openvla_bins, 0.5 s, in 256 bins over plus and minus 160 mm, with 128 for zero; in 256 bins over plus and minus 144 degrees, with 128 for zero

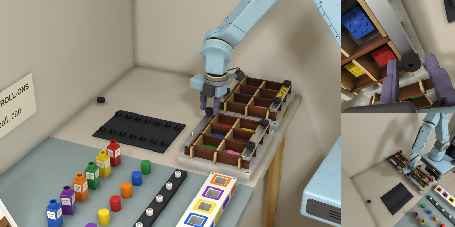R 126 -10 1632, -1 88 48, -77 -31 56, 34. Camera 855, 1 -88 -48

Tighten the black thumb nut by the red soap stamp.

129 122 139 128 80 102 120
